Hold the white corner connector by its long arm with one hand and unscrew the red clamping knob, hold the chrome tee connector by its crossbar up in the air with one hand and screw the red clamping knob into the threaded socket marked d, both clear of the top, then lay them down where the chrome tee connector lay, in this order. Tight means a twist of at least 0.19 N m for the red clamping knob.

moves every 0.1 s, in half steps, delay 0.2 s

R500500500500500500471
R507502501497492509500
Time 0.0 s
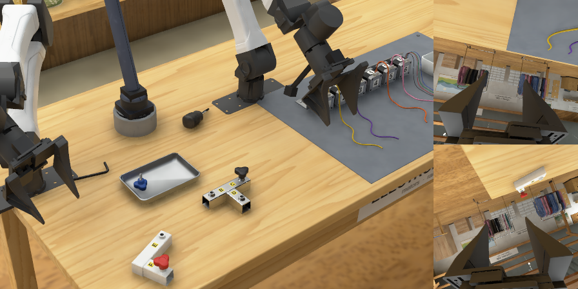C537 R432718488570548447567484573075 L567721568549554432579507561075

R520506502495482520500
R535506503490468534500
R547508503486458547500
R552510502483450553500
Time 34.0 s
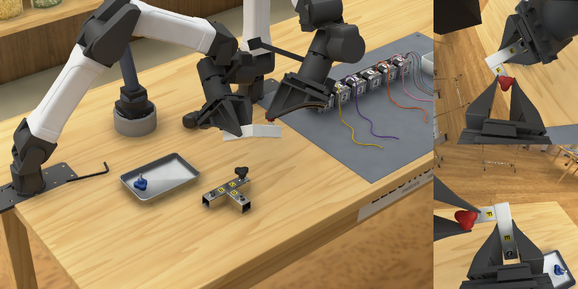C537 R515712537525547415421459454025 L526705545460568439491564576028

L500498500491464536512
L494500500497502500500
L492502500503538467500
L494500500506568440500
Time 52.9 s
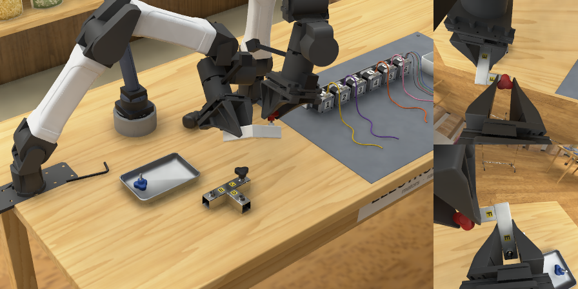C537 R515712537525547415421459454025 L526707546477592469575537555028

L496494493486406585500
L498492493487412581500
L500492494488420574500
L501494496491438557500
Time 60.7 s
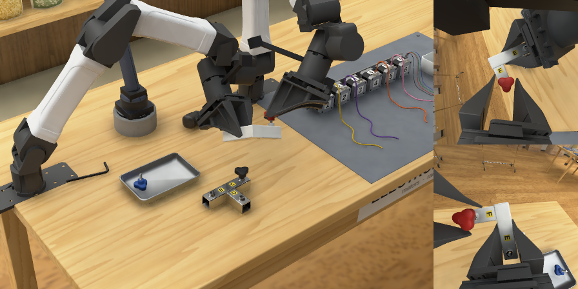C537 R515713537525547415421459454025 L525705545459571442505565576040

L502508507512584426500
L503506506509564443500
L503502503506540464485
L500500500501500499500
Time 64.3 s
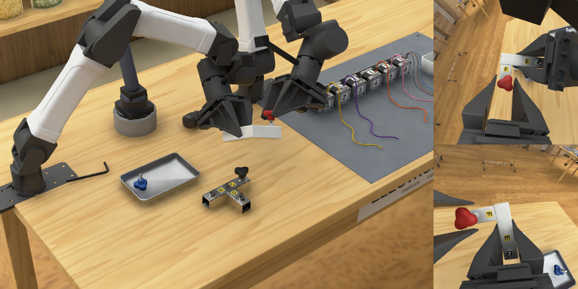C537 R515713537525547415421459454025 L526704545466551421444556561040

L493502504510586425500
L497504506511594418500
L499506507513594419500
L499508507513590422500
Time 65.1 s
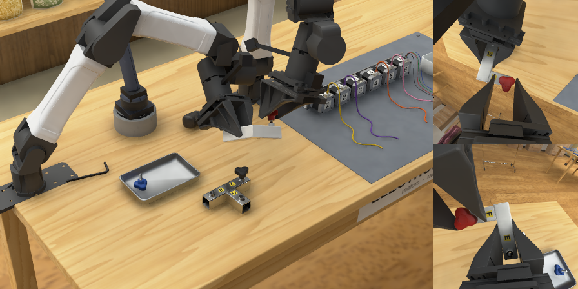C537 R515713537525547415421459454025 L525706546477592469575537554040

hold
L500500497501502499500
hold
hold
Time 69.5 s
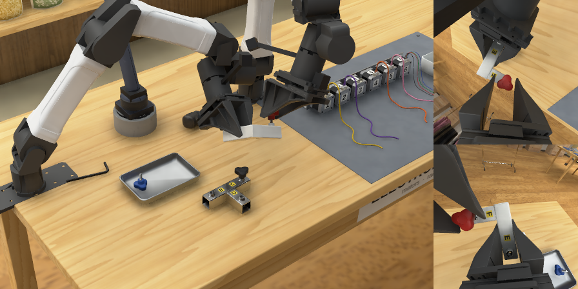C537 R515713537525547415421459454025 L525706546471589464563546562040

L501498499501500499500
L494496497497466533500
L491494495491434560500
L490492493489414577496
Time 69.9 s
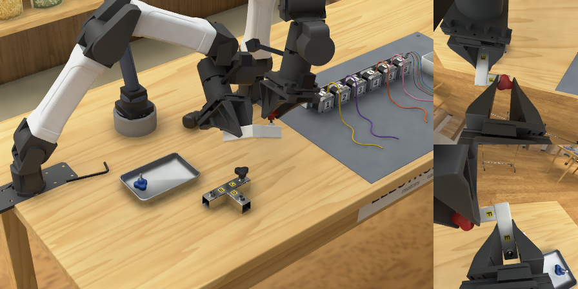C537 R515713537525547415421460454025 L526707547480594471579532551028

L491492492487406584500
L494492492488406587500
L498492493486410583500
L501492496486418574500
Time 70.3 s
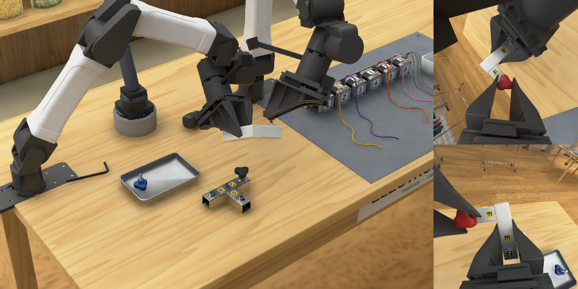C537 R515713537525547415421459454025 L525706546461575447514562577028

L503494497488436557500
L501496499491462536512
L499498499497502500500
L497500500503536467500
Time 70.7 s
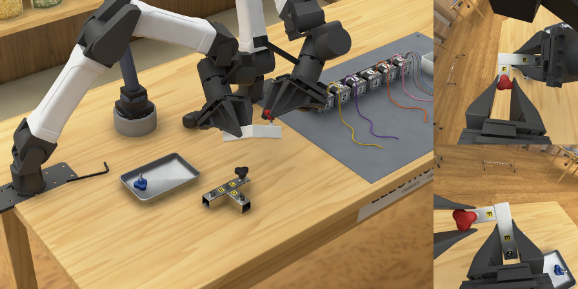C537 R515713537525547415421459454025 L526705545465553423446556563028

L493500502506568440500
L497500503507586425500
L499504504510594419500
L499508507513596416500
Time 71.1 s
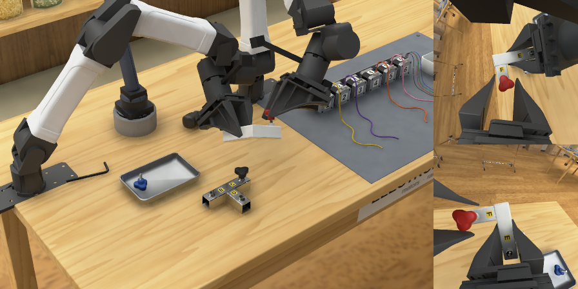C537 R515713537525547415421459454025 L525705545459564435482564575040

L500510508514590420500
L503508508513584427500
L503506506509564443500
L503504503506540464485
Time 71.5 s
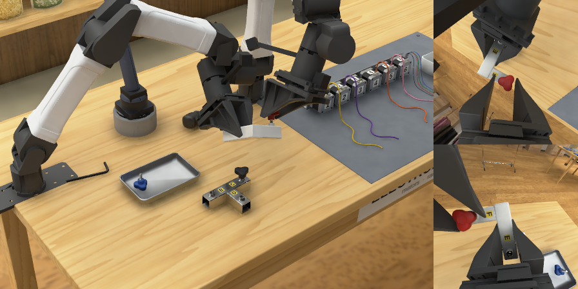C537 R515713537525547415421459454025 L525706546471589464563546563040

L500500500501500499500
L497498497495466531500
L496496496492434558500
L494496495490416575500
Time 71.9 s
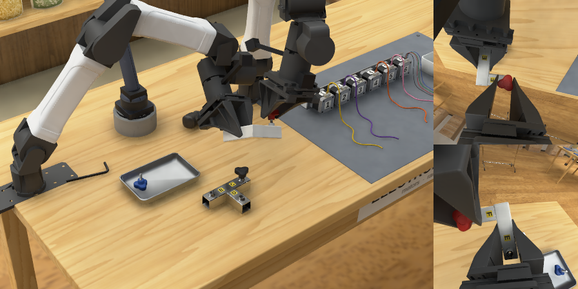C537 R515713537525547415421459454025 L526706547480593471579533552028

L493494496489408582496
L494494497489406585500
L499494499489410582500
L500494500490420575500
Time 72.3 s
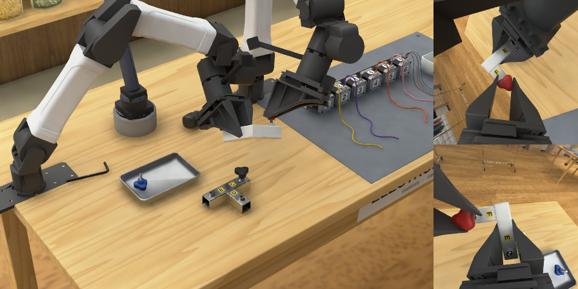C537 R515713537525547415421459454025 L525705546460574446513563577028

L500496503492438558500
L497498503494460538512
L494500503495482520500
L496502502497496506500
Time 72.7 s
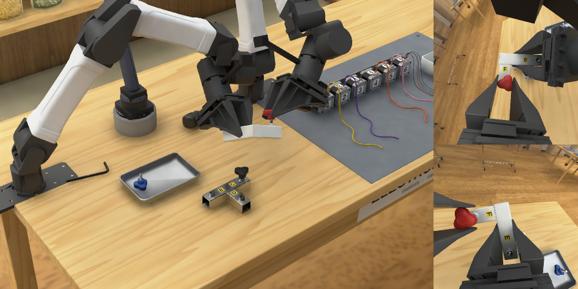C537 R515713537525547415421459454025 L526704545465553422446557562028

L497502500500502500500
hold
hold
L497498500
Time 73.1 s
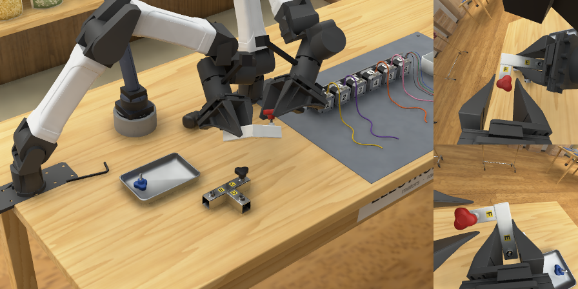C537 R515713537525547415421459454025 L526705545467550420441555559040

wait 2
L497498500501522482500
L497498500506544462500
L497498500506568440500
L497502503509584426500
L497506506511594418500
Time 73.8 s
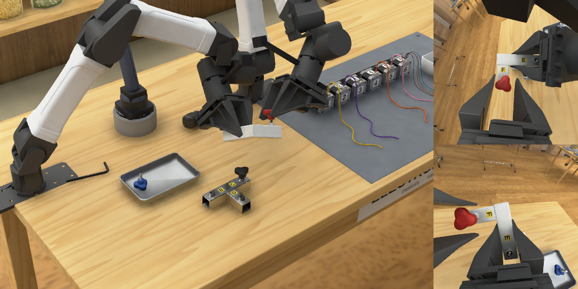C537 R515713537525547415421459454025 L525705545462556426457560568040

L497506506514596417500
L500508508514592420500
L503508506512582429500
L503506506509564443500
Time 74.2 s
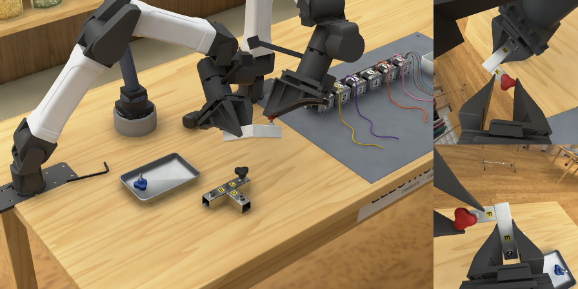C537 R515713537525547415421459454025 L525705546463581455538558573040

L501502501506540464485
L499500501501502499500
L496498499495464531500
L494496497492434558500
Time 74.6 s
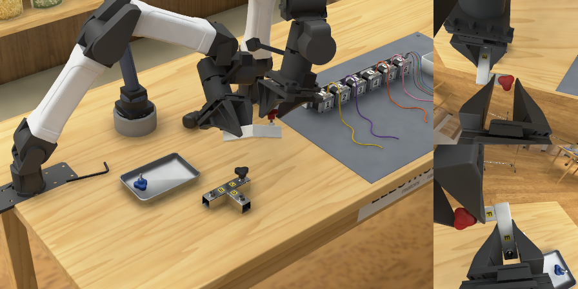C537 R515713537525547415421459454025 L526706547482594472583530547036

L493496496490416575500
L493494496490408584497
L496492496488406587500
L497492497489410582500
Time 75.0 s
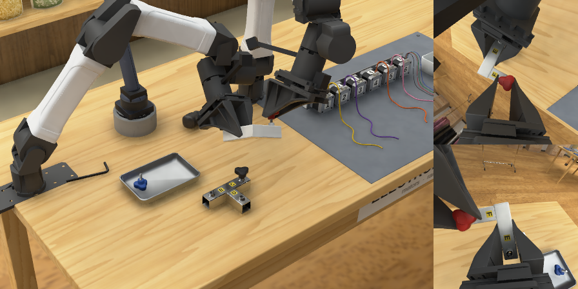C537 R515713537525547415421459454025 L526705546466584458546554571028

L497492497488418574500
L499494499491440557500
L497496500491466536512
L493498502496504502500
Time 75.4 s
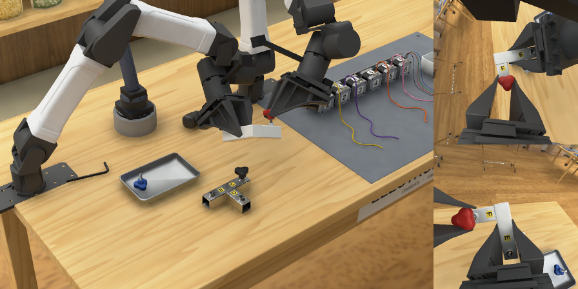C537 R515713537525547415421459454025 L526704545463559428462561570028

L492500503502538469500
L492502503506568443500
L496504504509586426500
L497506506510594419500
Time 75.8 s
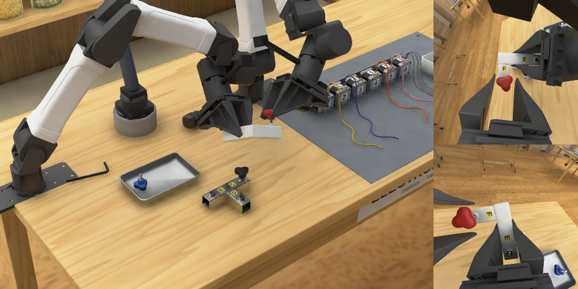C537 R515713537525547415421459454025 L526705545463556426456560567040

L497508509513596416500
L500508508513592419500
L503508506512584426500
L503508503511564444500
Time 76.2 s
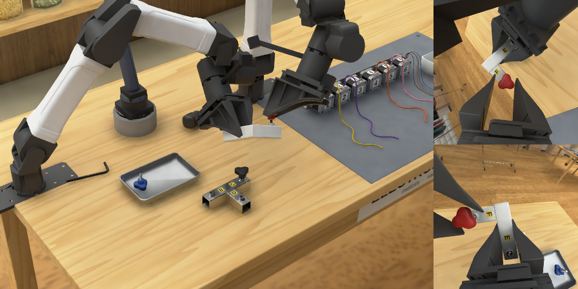C537 R515713537525547415421459454025 L525705546463581454536558573040

L501506501507540463485
L500502500501500499500
L497496497495464531500
L493494496492434561500
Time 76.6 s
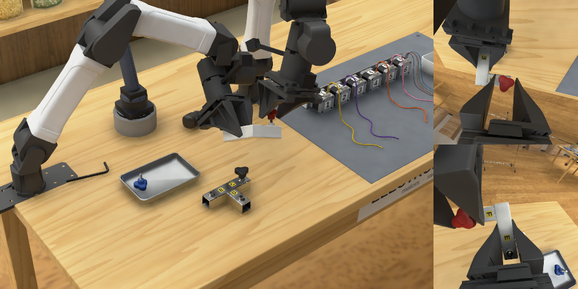C537 R515713537525547415421459454025 L526707547483595472583529547029

L493492496490416575500
L494490495487406584500
L497490494487406584500
L498490496487408584500
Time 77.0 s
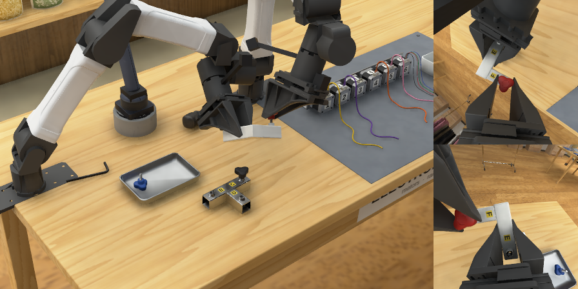C537 R515713537525547415421459454025 L526706546465584458545554571028

L500490497488418574500
L501492499489436558500
L500494500493462537512
L496496502497502500500
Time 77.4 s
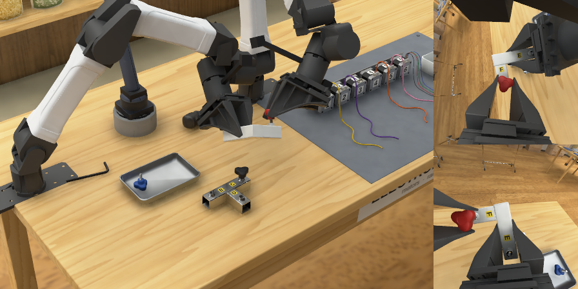C537 R515713537525547415421459454025 L526705545462559429464561570028

L496498502502536469500
L493500502505568442500
L497502503509586426500
L497504503510594419500
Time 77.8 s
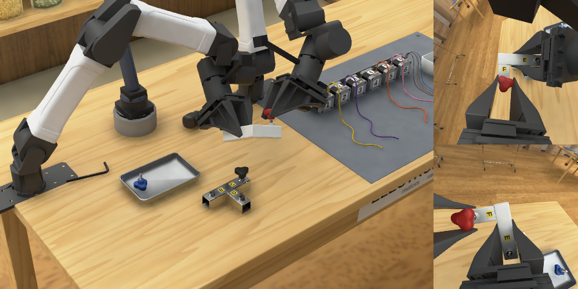C537 R515713537525547415421459454025 L526705545463556426456560567028

L499506504511596418500
L499510507513592422500
L502510507513584427500
L503506506509566443500
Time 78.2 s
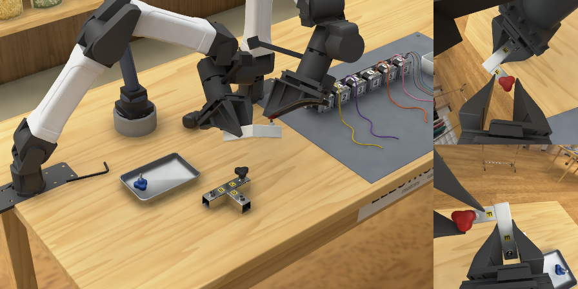C537 R515713537525547416421460454025 L525705546463581454537558573040

L503502503506540464485
L500500500501502499500
L499496499497466530500
L493494496492434558500
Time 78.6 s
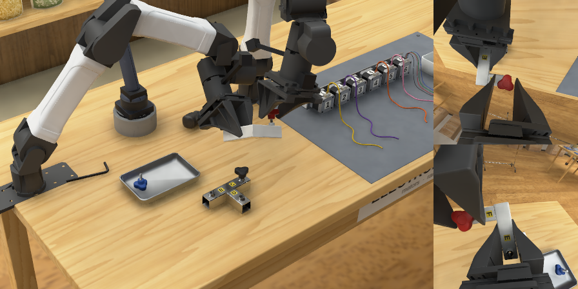C537 R515713537525547416421460454025 L526707547482594472583530547030

L494492495490414575496
L494490495489406582500
L497488494489404585500
L500490497487408584500
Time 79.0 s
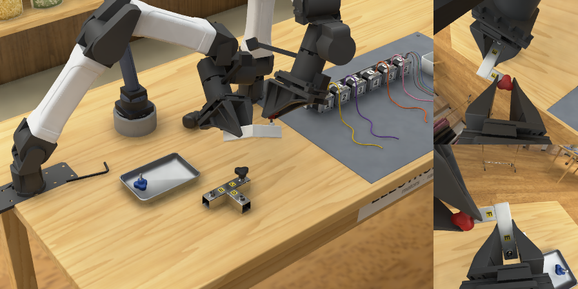C537 R515713537525547416421460454025 L526706546465584458546554571029

L500490497488418574500
L500492500491438557500
L499494501493464534511
L496496502496502502500
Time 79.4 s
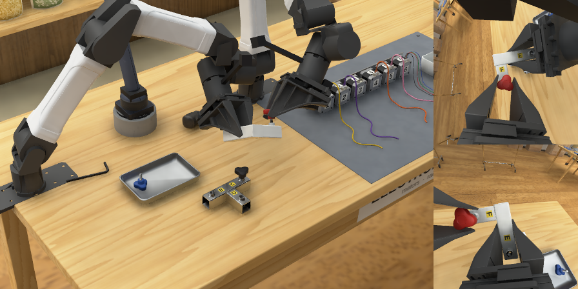C537 R515713537525547416421460454025 L526705545462559429462561570029

L496500502502536469500
L493502502505568442500
L497502503509586426500
L496504504511596418500
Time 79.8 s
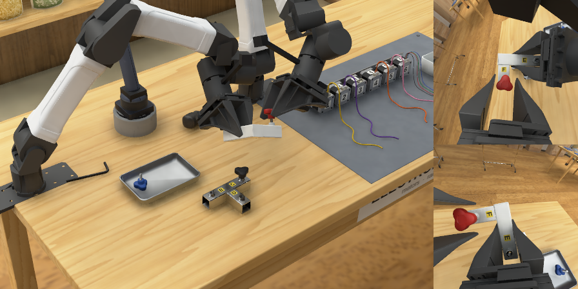C537 R515713537525547415421459454025 L526705545463556426457560568040

L496508507511596418500
L499510510513592419500
L504508507513582427500
L504504504511562444500
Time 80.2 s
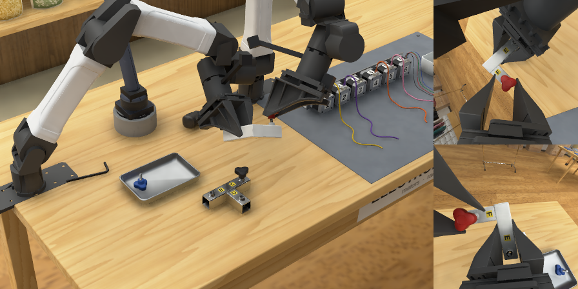C537 R515713537525547415421459454025 L525705546463581454537558573040

L504504501507542463500
L501502501502524480500
hold
hold
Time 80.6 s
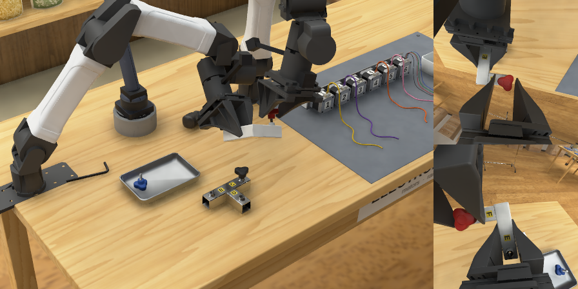C537 R515713537525547415421459454025 L526706547483595473583529547040

L499498499499478518485
L496496499496454540500
L496496499492430561500
L496494499490414575500
